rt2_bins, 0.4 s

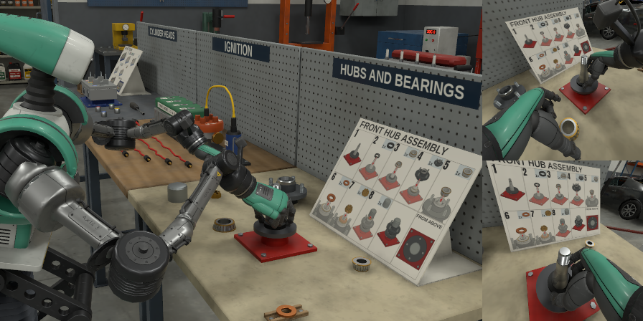R 603 -86 64, 22 45 -87, 89 -45 0, 32, tips 16 14 125, 15 77 125, 6 45 63, -10 43 56, -22 41 51. L 496 45 91, -5 -45 -89, -99 12 -1, 70, tips 15 11 123, 16 -104 124, 6 -43 74, -10 -40 66, -21 -39 60. Base. Camera 259 -1251 572, 21 94 -28, 98 -21 1

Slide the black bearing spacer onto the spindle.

0 126 124 137 128 128 128 159 128 120 129 128 135 129 128 128 128 128 128 128 128 128 128 133 125 95 128 128 128 135 128 123 128 128 132 128 129 128 128 128 127 128 128 128 128 128 128 128
